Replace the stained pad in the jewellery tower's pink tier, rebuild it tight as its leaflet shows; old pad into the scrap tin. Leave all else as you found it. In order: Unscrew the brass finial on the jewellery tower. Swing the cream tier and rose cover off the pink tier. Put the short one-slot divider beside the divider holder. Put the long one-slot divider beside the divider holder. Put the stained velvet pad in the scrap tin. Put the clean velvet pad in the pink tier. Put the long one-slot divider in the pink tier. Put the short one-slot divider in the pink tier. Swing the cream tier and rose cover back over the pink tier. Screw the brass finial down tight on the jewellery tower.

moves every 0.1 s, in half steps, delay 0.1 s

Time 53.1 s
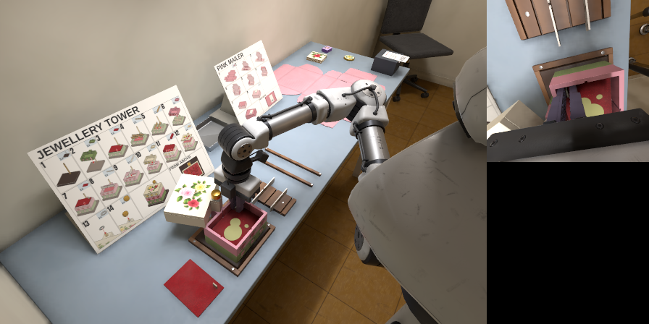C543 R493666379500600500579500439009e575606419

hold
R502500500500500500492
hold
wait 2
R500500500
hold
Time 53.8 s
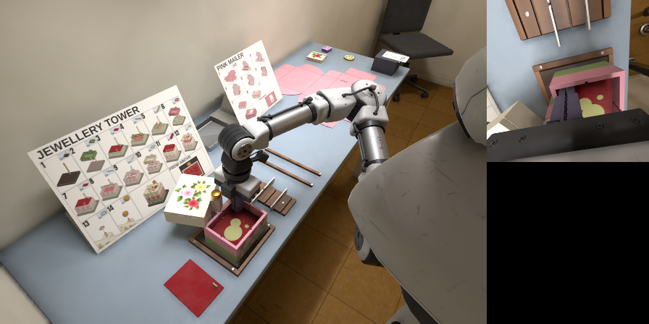C543 R493666379500600500579500439002e575606419

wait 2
R498484500
R498466502
R498452502
R502448502500498500500e503472490
R503446510500486500500
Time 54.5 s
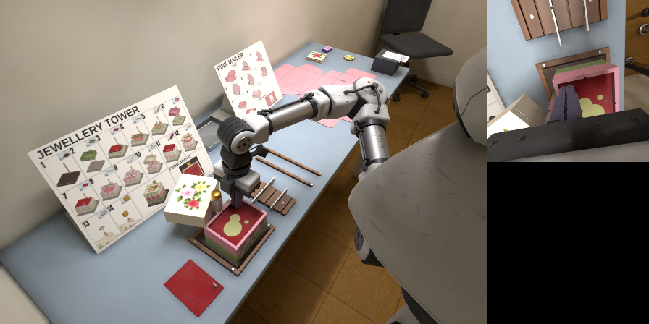C543 R493660379500600500579500439002e575604418

R504452520500470500500
R507470535500448500500
R513490545500430500500
R514500551500422500500
R514500551500420500500e528516500
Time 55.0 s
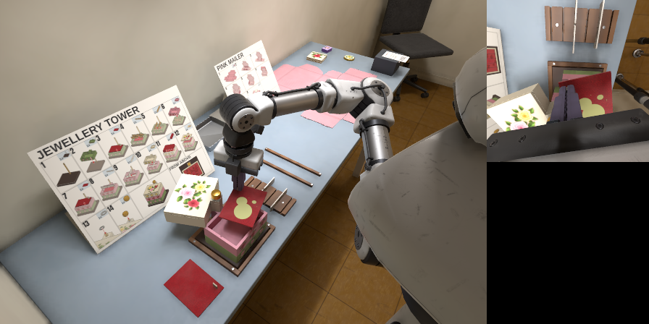C543 R494650386500600500595500470002e578605418

R512500551500420500500e531496494
R514500551500420500500e528504496
R514500551500418502500e527500494
R512502553500418502500e522504496
R508502555500420500500e519490493
